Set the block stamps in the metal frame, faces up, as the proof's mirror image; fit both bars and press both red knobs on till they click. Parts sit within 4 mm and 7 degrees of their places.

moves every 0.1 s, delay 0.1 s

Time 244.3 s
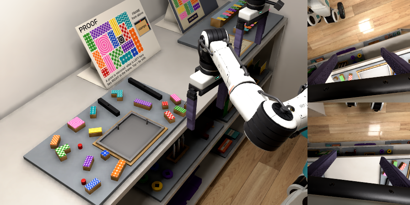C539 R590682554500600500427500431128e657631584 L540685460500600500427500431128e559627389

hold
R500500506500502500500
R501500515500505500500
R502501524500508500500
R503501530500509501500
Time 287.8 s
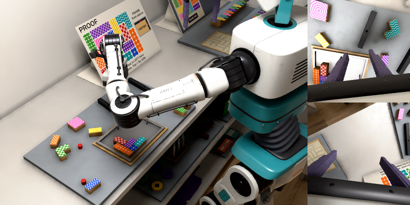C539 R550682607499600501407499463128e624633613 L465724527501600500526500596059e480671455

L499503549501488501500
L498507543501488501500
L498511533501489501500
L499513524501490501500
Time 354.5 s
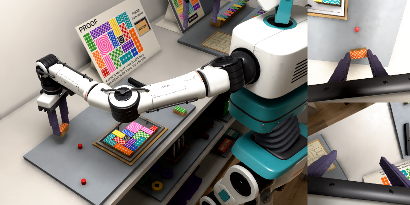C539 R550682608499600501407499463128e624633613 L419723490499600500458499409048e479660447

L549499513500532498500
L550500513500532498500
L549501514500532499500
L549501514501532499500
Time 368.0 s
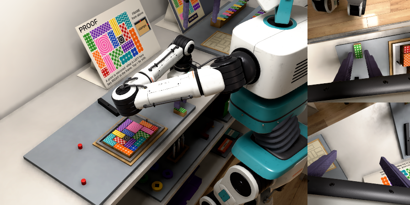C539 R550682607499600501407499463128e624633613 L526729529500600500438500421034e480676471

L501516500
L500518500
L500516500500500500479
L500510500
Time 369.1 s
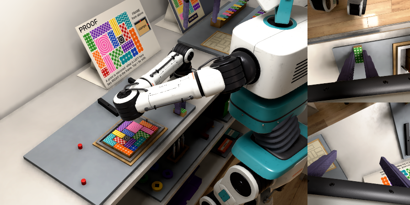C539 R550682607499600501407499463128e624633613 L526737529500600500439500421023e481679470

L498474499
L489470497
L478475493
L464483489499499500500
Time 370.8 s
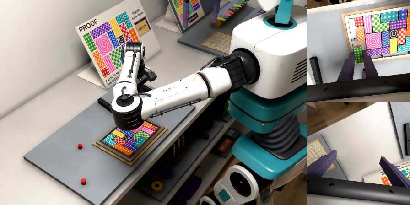C539 R550682608499600501407499463128e624633613 L484727516500600500441500419023e482662442

L500513501
L500515500
L501513499
L502509499
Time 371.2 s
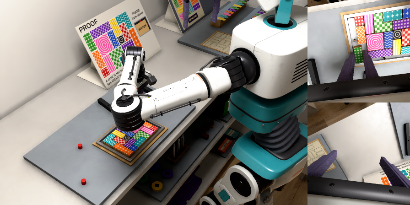C539 R550682608499600501407499463128e624633613 L484733517500600499441500419023e482664442

L502505499
L501503499500500500510
L500502500500500500506
hold
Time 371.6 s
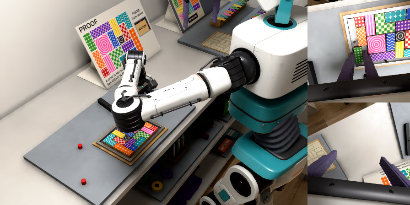C539 R550682607499600501407499463128e624633613 L484735516500600500441500419023e482664441

hold
hold
hold
hold
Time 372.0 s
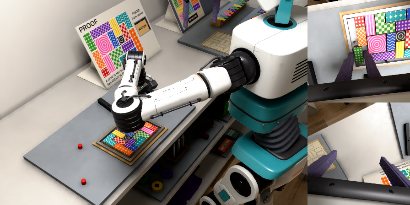C539 R550682607499600501407499463128e624633613 L484736516500600500441500419029e482664442

L500499500496500503500
L500498500491500506500e493505521
L500497500489500507500
L500497500490500508500
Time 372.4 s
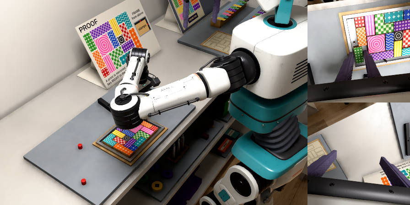C539 R550682607499600501407499463128e624633613 L484735516494599491441489420029e481666446

L501498500490500508500
L500497500490500507500
L498498498494500504500
L496500495
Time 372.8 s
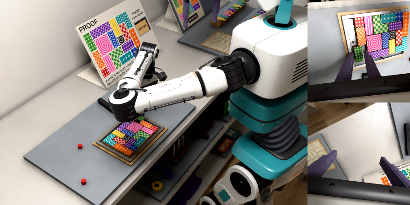C539 R550682608499600501407499463128e624633613 L484734516483596477443472423029e479670458

L495500492
L495500493
L496500496
L498500497
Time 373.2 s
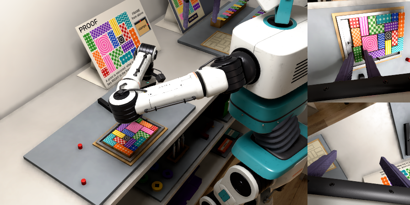C539 R550682607499600501407499463128e624633613 L482734513483596477444471423029e479669456

L499500498
hold
hold
L501492502503500497500
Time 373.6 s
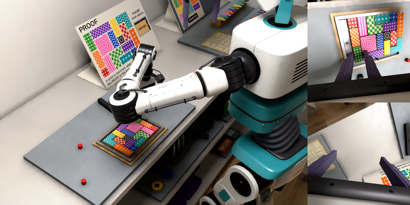C539 R550682607499600501407499463128e624633613 L482734513483596477444471423029e479668455

L502484505507500495497
L503481513506501496500
L504482525504502497500
L505488539504502497500
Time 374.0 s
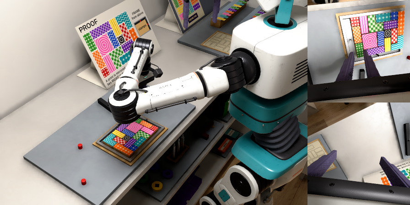C539 R550682607499600501407499463128e624633613 L483727517488598484441480421026e479666453

L506494547504503497500
L506498551504503497500e497500543
L506499552504503497500e499498542
L506500551504503498500e503503542
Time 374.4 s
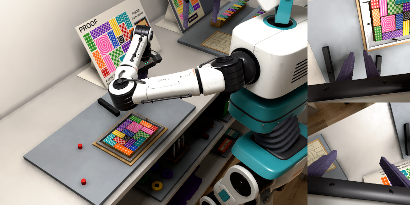C539 R550682607499600501407499463128e624633613 L486725538493599490437488423026e478668469

L506502550504503498500e506505540
L506504547505503497500e507503535
L506508542505503497500
L503512532504503498500
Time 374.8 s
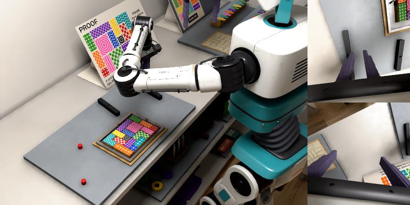C539 R550682608499600501407499463128e624633613 L489726560498600496433495425026e480669487

L502513522503503498500
L501509511
L500503503502500500500
hold
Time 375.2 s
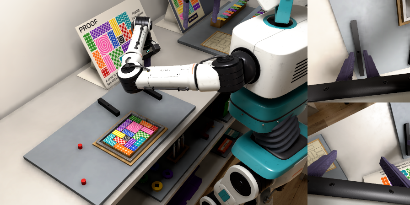C539 R550682608499600501407499463128e624633613 L490730568500600499431499428026e483671494

hold
L500508499
L501516499
L500517500
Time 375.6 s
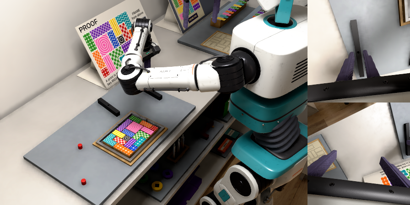C539 R550682608499600501407499463128e624633613 L490732568500600500431500427026e483672493

L500512500500500500481
L500507500
L500503500
hold
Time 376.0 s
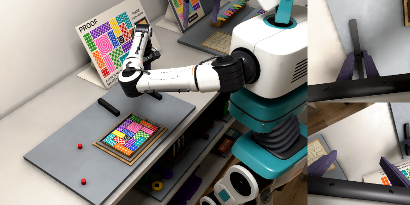C539 R550682608499600501407499463128e624633613 L490737568500600500431500427026e483674493

L500500500
hold
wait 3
L500486500
L499473499500502500500
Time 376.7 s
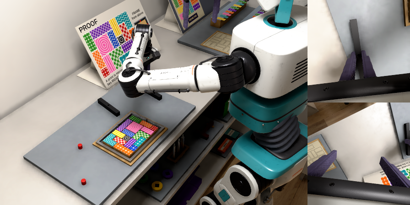C539 R550682608499600501407499463128e624633613 L490737568500600500431500427017e483674493

L496469490500510500500
L493473478500518500500
L487481465500523500500
L483489455499527500500
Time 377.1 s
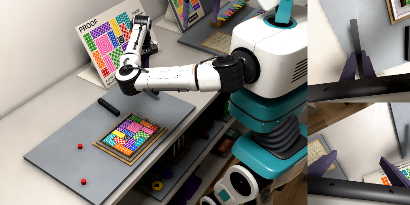C539 R550682608499600501407499463128e624633613 L488725563499600501421500438017e481670489

L482496451499528499500
L481499450499528499500e496489449
L481500450499528500500
L481499450499529500500
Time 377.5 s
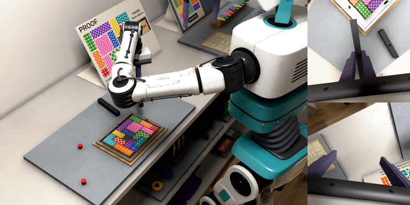C539 R550682608499600501407499463128e624633613 L480722542500600500403500477017e477665467

L481500449499529500500
L482501451500528500500
L483504455500528500500
L485508460499528500500
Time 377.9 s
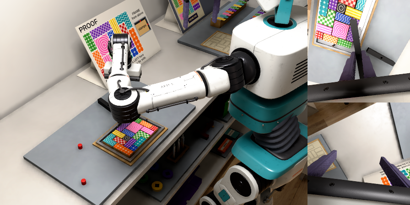C539 R550682607499600501407499463128e624633613 L471722520500600501402500520017e480660445

L489511470499526500500
L492512480499521500500
L496508489499512500500
hold
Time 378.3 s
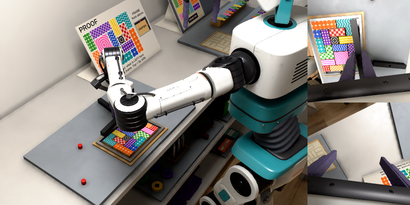C539 R550682607499600501407499463128e624633613 L466727506500600500417501556017e485656433

hold
hold
L500501501
L500502501501501501500
L500504500
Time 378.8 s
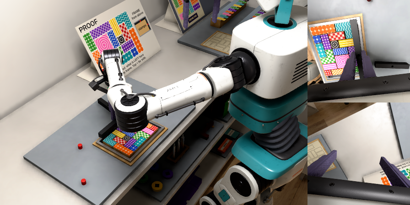C539 R550682607499600501407499463128e624633613 L466728505500600499419501559017e485656433

L500506500500500500500
L500509500
L500510500
L500509500
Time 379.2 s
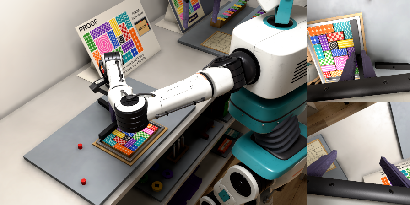C539 R550682607499600501407499463128e624633613 L466730505500600500419500559017e485656433

L500506500
L500503500
hold
hold
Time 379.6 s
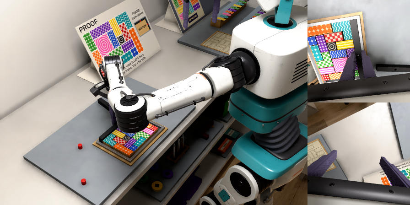C539 R550682608499600501407499463128e624633613 L466733505500600500419500559017e485657433

hold
L500500500500500500510
L500500500500500500506
hold
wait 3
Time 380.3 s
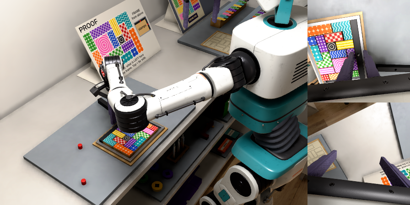C539 R550682608499600501407499463128e624633613 L466734505500600500419500559023e485657433

hold
hold
L500490500
L499481501500498500504
L497483508500489500500
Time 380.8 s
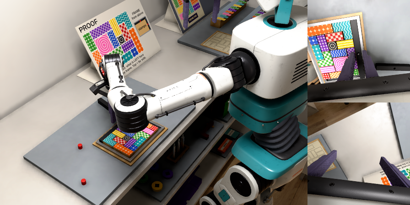C539 R550682608499600501407499463128e624633613 L465730505500600500419500559023e485656433

L494490516500480500500
L491494523500473500500
L490496527500469500500e489508527
L489498530500468500500
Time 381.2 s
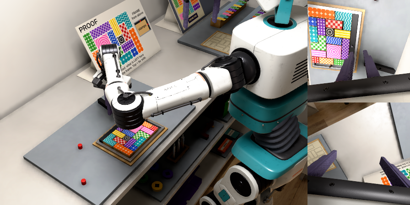C539 R550682608499600501407499463128e624633613 L463726513500600500404500529027e482659439

L488500530500468500500
L488501530500467500500
L489502529500467500500
L490504527501468501500
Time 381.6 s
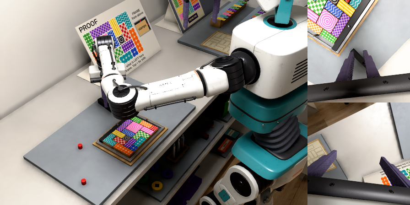C539 R550682607499600501407499463128e624633613 L458726527501600500402500478027e478663453

L491506523501468501500
L492508518500471501500
L495508513500476500500
L497504507501486500500
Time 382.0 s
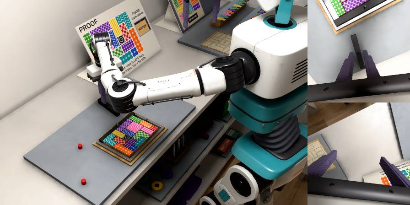C539 R550682608499600501407499463128e624633613 L454729536500600499422500437027e477666464

L499501502
L500500500
hold
L500502500
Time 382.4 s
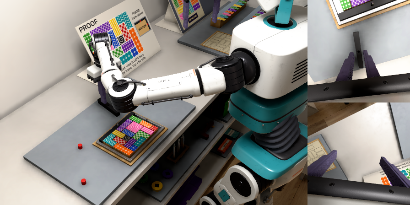C539 R550682607499600501407499463128e624633613 L454730537500600500428500431027e477667466

L500508499e500500499
L500515498499500500500e500501501
L500516499
L500513500
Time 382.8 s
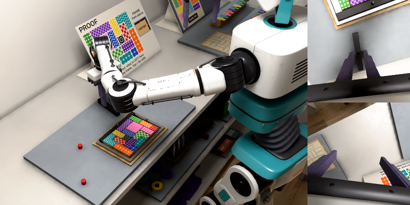C539 R550682607499600501407499463128e624633613 L454734537500600499428500431027e477667466

L500507500
L500502500
hold
L500500500500500500481
hold
L500501500
hold
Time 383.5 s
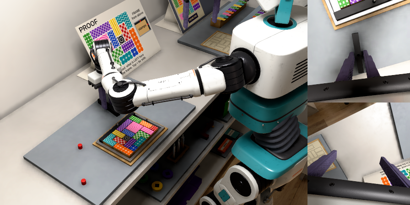C539 R550682608499600501407499463128e624633613 L454737537500600500428500431027e478669466

hold
hold
hold
hold
L500486500
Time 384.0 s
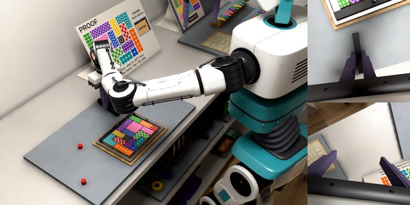C539 R550682608499600501407499463128e624633613 L454737537500600500428500431017e478669466

L501473499
L508472495500499500500
L517477490500497500500
L526483484500496500500
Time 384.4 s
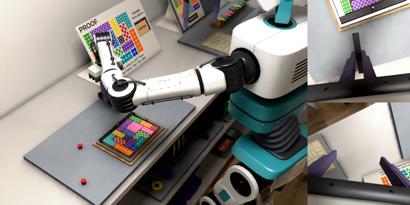C539 R550682608499600501407499463128e624633613 L456727535500600500428500430017e477666464

L534489479500496499500
L538495477500496499500
L538499477500496499500
L539501477499496499500
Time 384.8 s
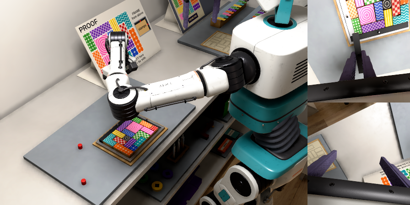C539 R550682607499600501407499463128e624633613 L471723526499600501433500426017e478663453

L538502477499496499500
L535504479500496499500
L531507481500496499500
L524509485500496499500
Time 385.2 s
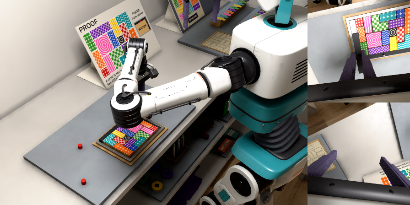C539 R550682607499600501407499463128e624633613 L487724516499600500438499422017e481661442

L517510490500497499500
L509506495
L503502498499499499500
L500500500
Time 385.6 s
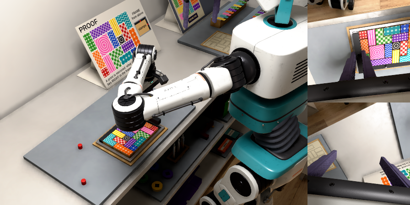C539 R550682607499600501407499463128e624633613 L493727512499600500441500419017e483659438

hold
L500500500
L500502500
L500503500501500500500
